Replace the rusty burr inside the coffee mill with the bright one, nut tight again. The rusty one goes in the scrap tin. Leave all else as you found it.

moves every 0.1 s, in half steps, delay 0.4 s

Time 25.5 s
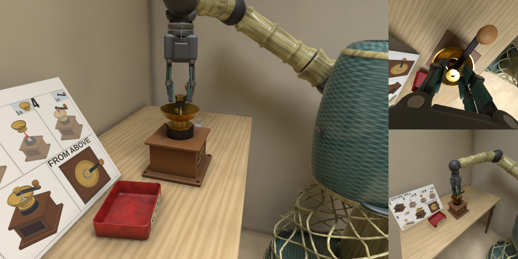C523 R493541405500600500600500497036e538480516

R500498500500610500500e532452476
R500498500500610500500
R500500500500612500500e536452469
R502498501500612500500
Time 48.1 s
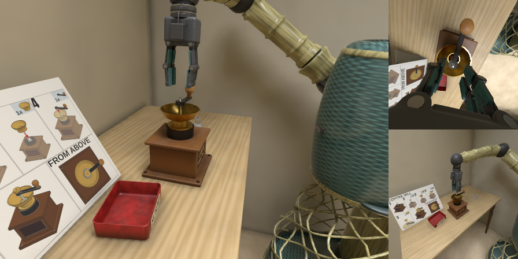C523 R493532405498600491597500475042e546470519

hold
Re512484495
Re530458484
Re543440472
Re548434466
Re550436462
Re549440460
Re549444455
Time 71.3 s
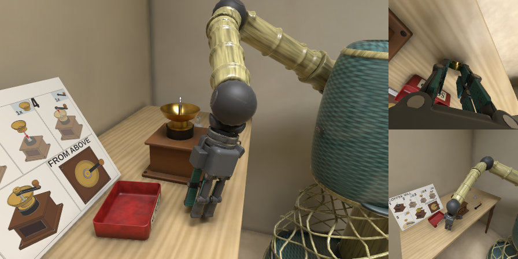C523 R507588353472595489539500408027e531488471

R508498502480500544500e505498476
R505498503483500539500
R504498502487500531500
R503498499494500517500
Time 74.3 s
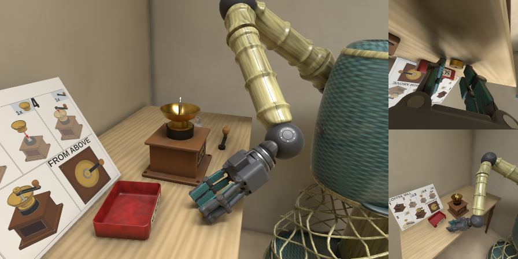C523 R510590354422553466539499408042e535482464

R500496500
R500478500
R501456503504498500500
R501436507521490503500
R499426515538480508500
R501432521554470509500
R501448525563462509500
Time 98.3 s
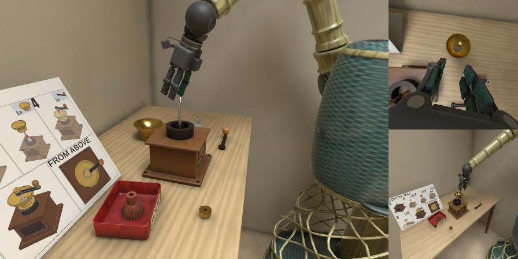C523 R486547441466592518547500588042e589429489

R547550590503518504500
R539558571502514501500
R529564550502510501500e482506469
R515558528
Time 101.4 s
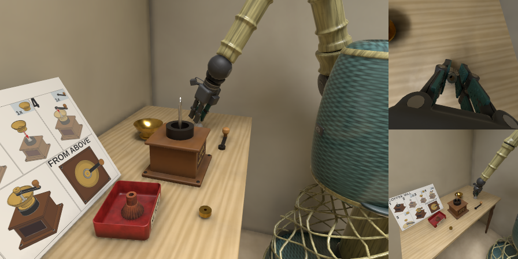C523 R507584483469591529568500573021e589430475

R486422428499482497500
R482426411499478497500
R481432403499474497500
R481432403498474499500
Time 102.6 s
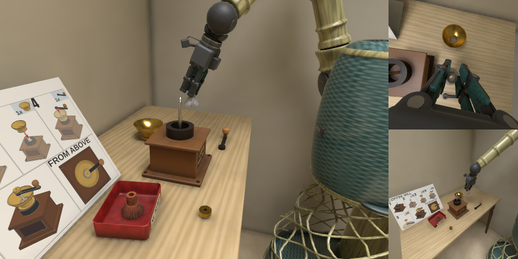C523 R499546445464592517539499592021e599425495

R484452412500476504500
R486472420501480503500
R490504448499486502500
R495526479
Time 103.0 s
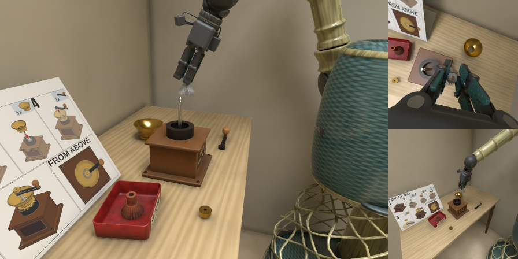C523 R495530421460591508519500598021e595426493

R499522497
hold
R502500501
hold
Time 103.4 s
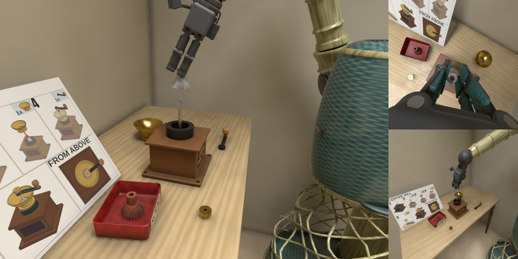C523 R491524405458591503505499600021e590429488

hold
hold
R501502498
R500506500
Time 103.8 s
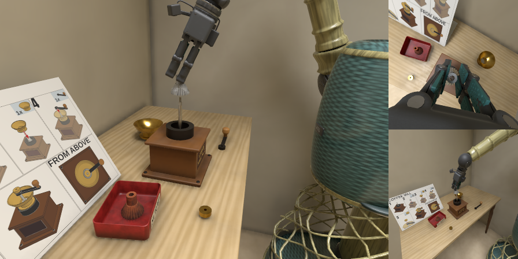C523 R491527405458591502504500600021e589429487

R500508500
R502508501
R502508501
R500508500
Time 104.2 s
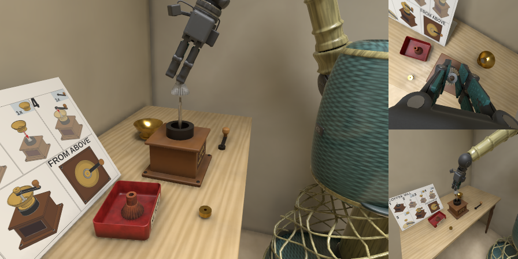C523 R491527405458591502504500600021e589429487

R500508500
R500510500
R500508500
R500508500
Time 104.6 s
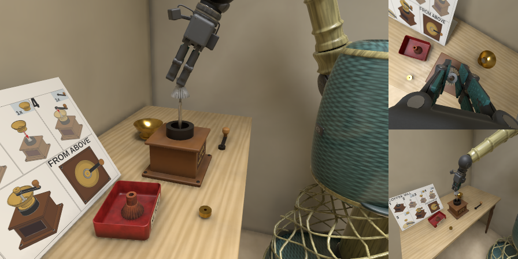C523 R491529405458591502504500600021e589429487

R500508500
R503510499
R503510499
R500508500
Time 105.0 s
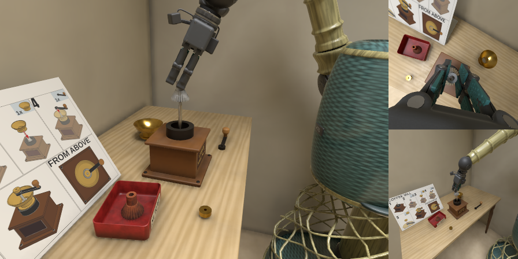C523 R491531405458591502504500600021e588429486

R500508500
R500510500
R500508500
R500508500
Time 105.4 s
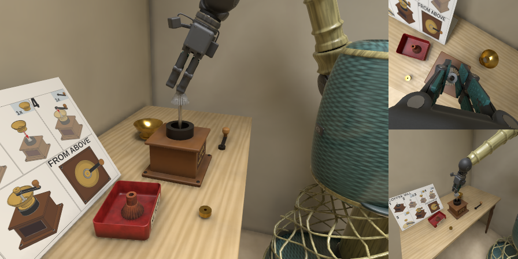C523 R491534405458591502504500600021e588430485

R503506499
hold
R500498500
hold
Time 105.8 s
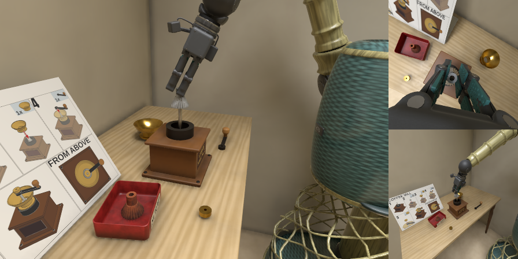C523 R491536405458591502504500600021e587430485

hold
R501514498
R501530498
R500542500
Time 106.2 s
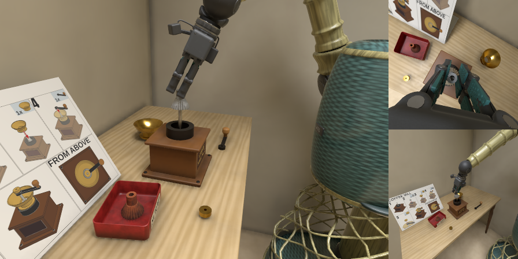C523 R491537405458591502504500600021e587430484

R500544500
R500546500
R500546500
R500538500
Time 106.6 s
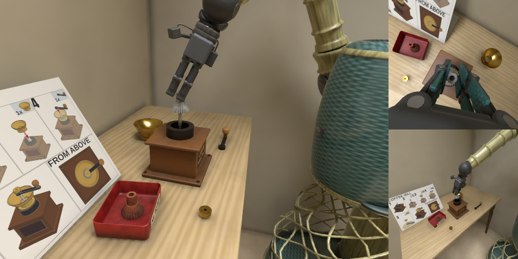C523 R491540405458591502504500600021e586431483

R502530501
R502518501
hold
hold
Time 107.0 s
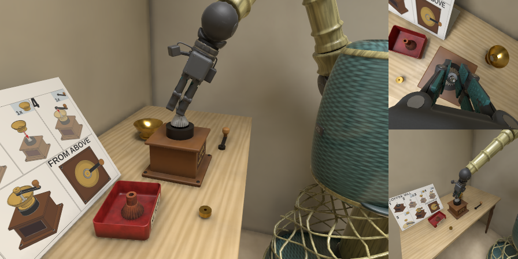C523 R491550405458591502504500600021e584432478

hold
hold
R501502498
R501506498
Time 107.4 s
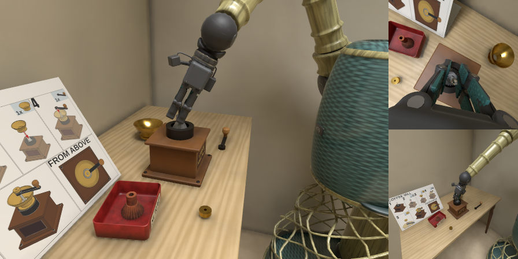C523 R491555405458591502504500600021e583433476

R500510500
R500510500
R500508500
R500508500
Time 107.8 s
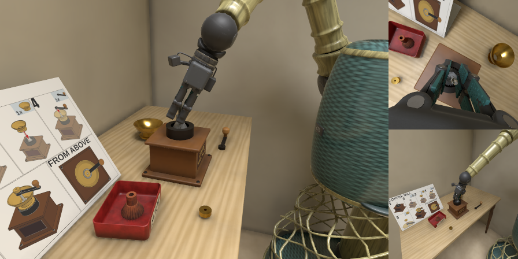C523 R491555405458591502504500600021e583433476

R500510500
R500500500
hold
hold
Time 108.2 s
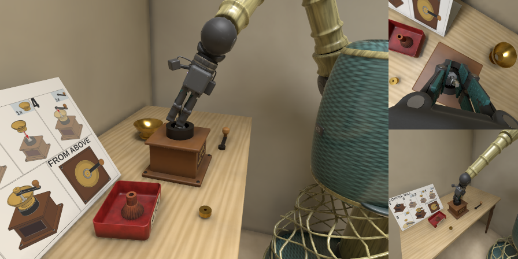C523 R491557405458591502504500600021e582433475

hold
hold
hold
R500500500500500500521
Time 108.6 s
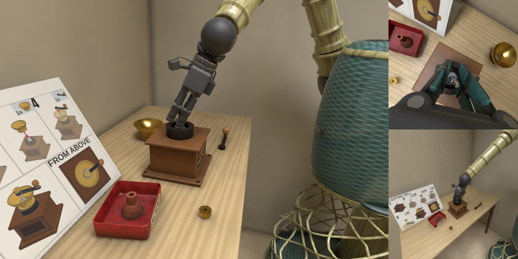C523 R491557405458591502504500600021e582433475

hold
hold
hold
hold
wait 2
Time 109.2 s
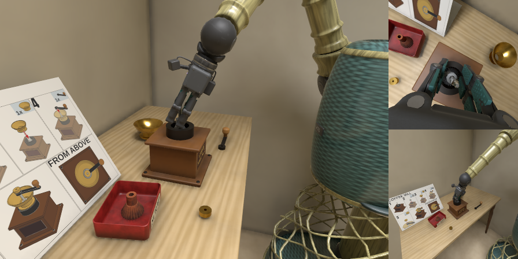C523 R491557405458591502504500600043e582433475

R501484498
R503464499
R501436503
R497414505503498499500
R492398512508494497500
R488394521511490496500
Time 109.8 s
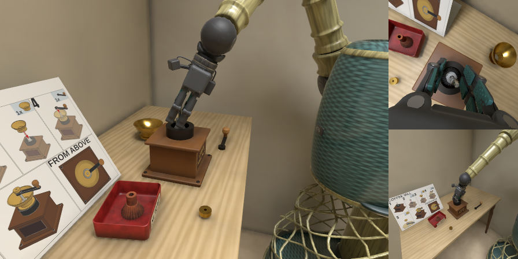C523 R491556405458591502504500600042e582433475

R476426544522482491500
R461478570534474486500
R450536578538470483500
R455574574535470484500
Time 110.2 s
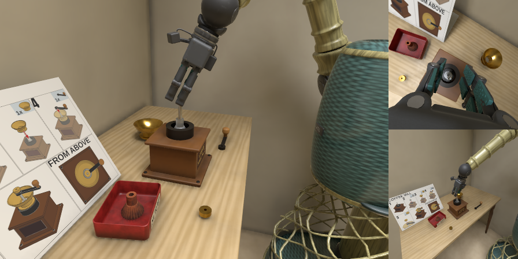C523 R491538406458591503502497600042e586431484

R464592563531474486500
R469600558528478485500
R468606556526478484500
R468606556523478485500
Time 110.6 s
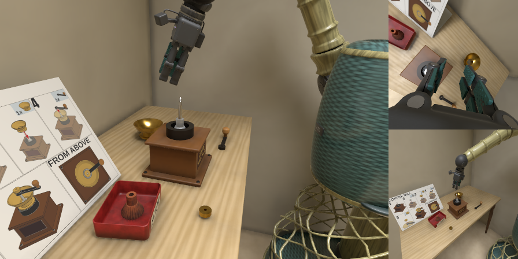C523 R485530417464592513487481597042e580434492

R472596548520482487500e444546492
R477588542516486490500e449544495
R482570531510492494500
R488548521505496498500
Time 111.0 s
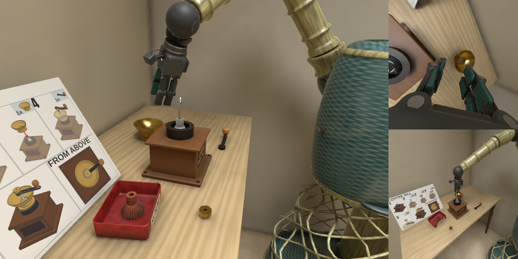C523 R476552432472592529463462585042e567443491

R494524513
R498510504
hold
hold
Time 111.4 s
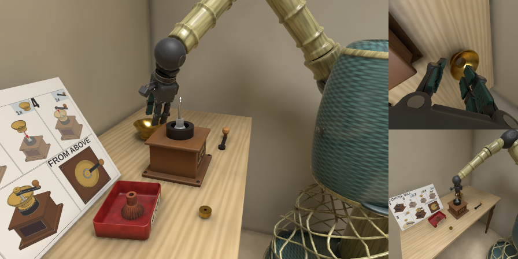C523 R471571441476590536451457576042e556452490

R498510504500500500490
R496524509
R494532513
R494532513
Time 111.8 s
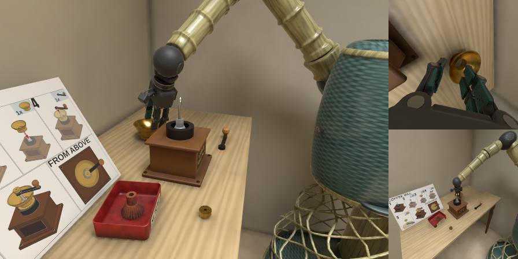C523 R470574443476590537451456575042e555453489

R495528511498500499500
R496524509
R496514504500500500500
hold
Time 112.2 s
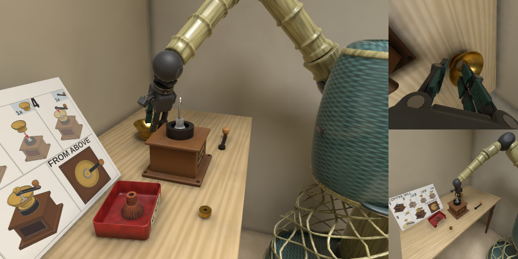C523 R469579445476590537451456575032e553455489

hold
hold
R501500503500500500468
hold
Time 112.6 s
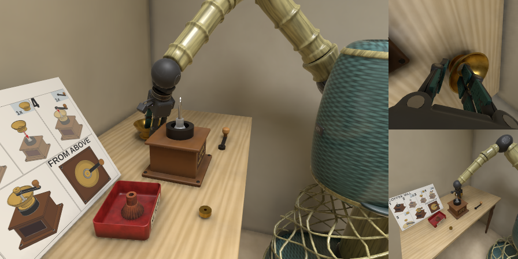C523 R467584447476590537451456575032e551458490

R500498500
hold
hold
hold
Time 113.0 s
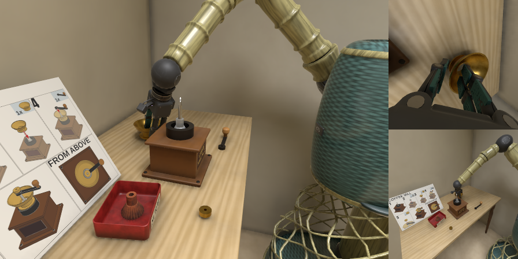C523 R468584447476590537451456575030e551457489

R501480498
R503456495
R512428486500496500500e530472517
R522412473500492500500e537464516
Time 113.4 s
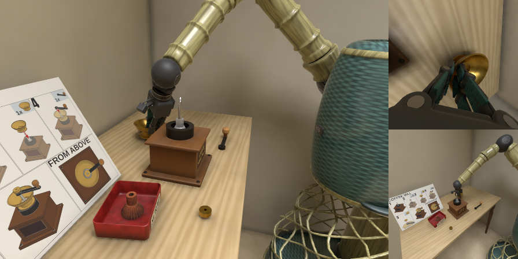C523 R468584447476590537451456575009e551457489

R531406460500490500500e544458506
R540406446500488500500e546458498
R544408439500486500500
R543408441500484500500
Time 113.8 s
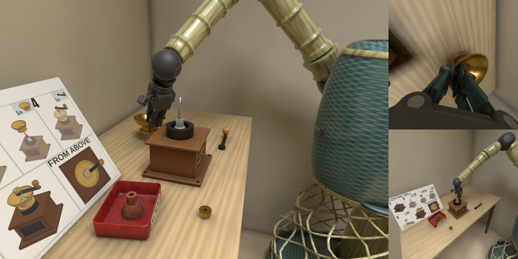C523 R469575445476590536450457575009e554454491

R544408442500484500500
R545408440500484500500
R544410437500484500500e529480505
R544414437500484500500e510496521
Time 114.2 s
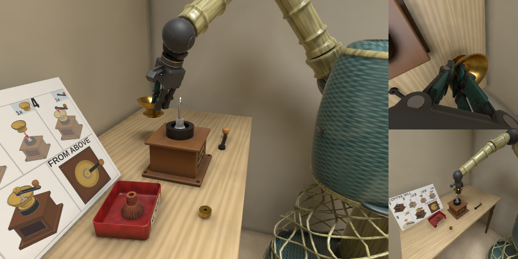C523 R475557436473590534444457571009e564445492

R547416436500484500500e510494512
R551422434500482500500e499502511
R556438423502482501500e496502498
R552468426502482501500
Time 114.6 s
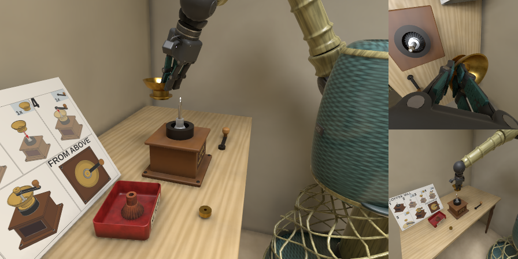C523 R486535421469590530435457563009e573438492

R538528445500486500500
R525582468500492500500
R508606488500496500500
R499596497e470520483
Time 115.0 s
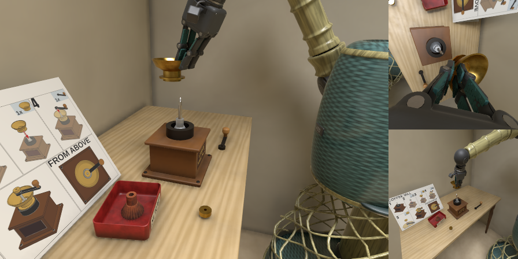C523 R496520409465590526428457555009e574438494

R503570499e474518489
R502546501
R499522502
hold
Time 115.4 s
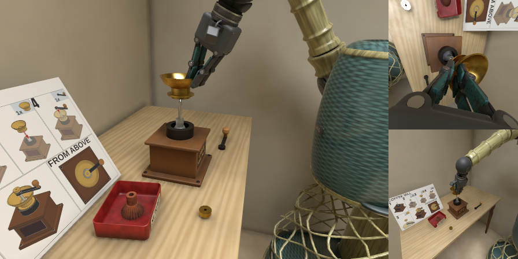C523 R503529399463590524424456548009e572439488

hold
hold
R501500498504500502500
R499504497507500504500
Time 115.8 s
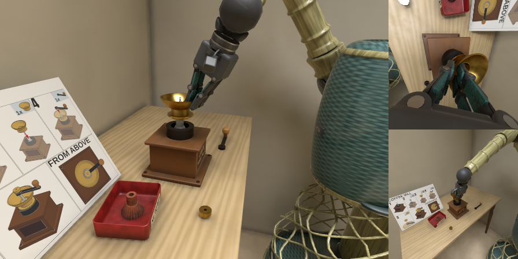C523 R503544399463590523424456548009e568442486

R499506497507500504500
R501508498505500503500
R500508500
R500508500
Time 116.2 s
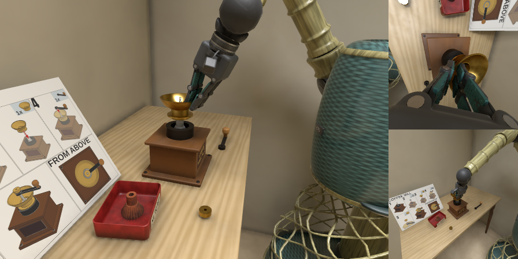C523 R503544399463589524424455547009e568442485

R501508498
R501508498
R500508500
R502510501
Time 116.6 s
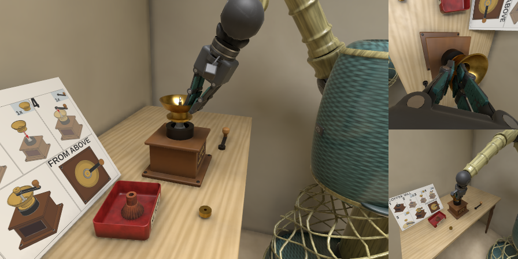C523 R503546398461588527425453546009e568442482

R502510501
R500508500
R500508500
R500508500
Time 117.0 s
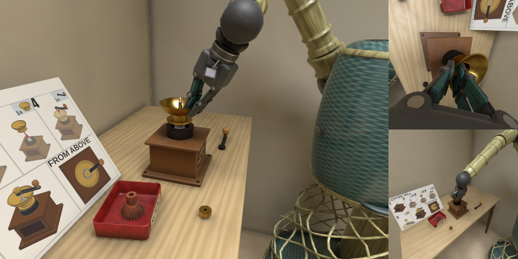C523 R503548398461588527425453546009e567443481

R500508500
R500498500
hold
hold
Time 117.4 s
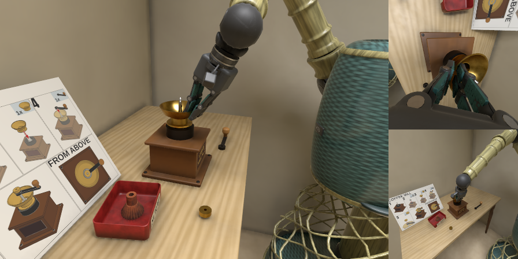C523 R503550398461588527425453546009e567443481

hold
hold
hold
hold
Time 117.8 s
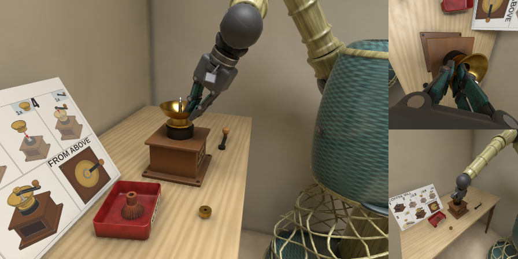C523 R503550398461588527425453546009e567443480

R499500497
R498502495
R500504496499500502500
R502504496
R503502499
R502502501
R502502501499500497500
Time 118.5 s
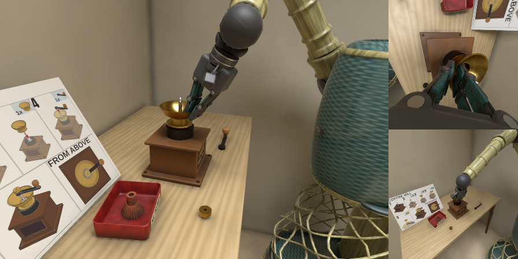C523 R503550398461588527425453546009e567443480

R499502502
R497502501
R496502498
hold
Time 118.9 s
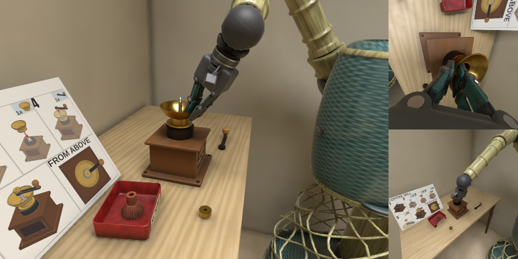C523 R503550398460588527426452546009e567443480

R499504497
R502504496
R502502496
R501502498
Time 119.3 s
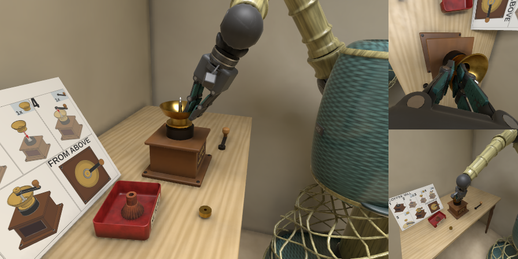C523 R503550398461588527425453546009e567443480

hold
R500502500
hold
hold
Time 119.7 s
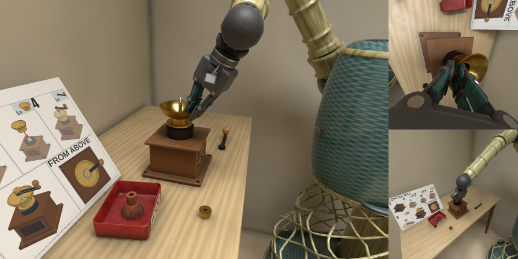C523 R503550398461588528426452546009e567443479

hold
R499502497499498497500
R500502496
R503504495
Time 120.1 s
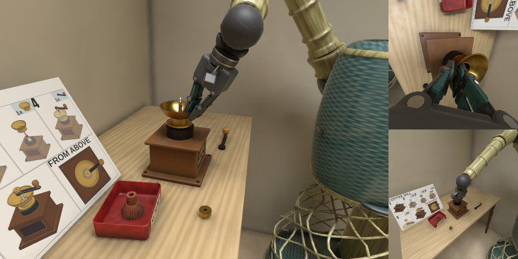C523 R503550398461588528426452547009e567443480

R504504496
R505502498
R504502502
R501502503
R498502504
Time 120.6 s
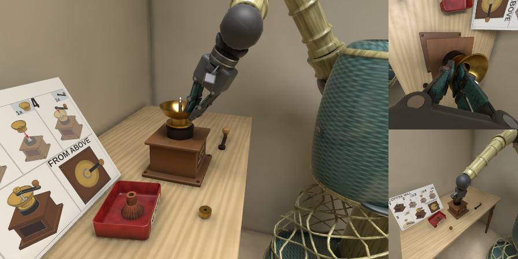C523 R503550398461588528425452546009e567443479

R496502500
R495502497
R498502495
R503504495
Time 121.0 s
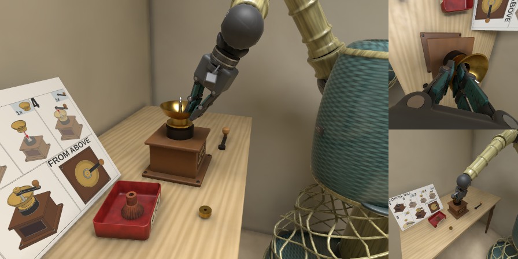C523 R503550398461588526425453546009e567443480

R504504496
hold
R503502499
hold
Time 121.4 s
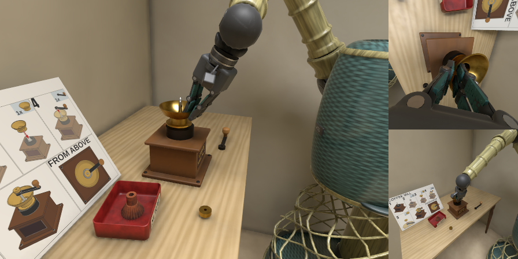C523 R502550398461588528425453546009e567443480

hold
hold
R500502500499498497500
R500500500498498495500
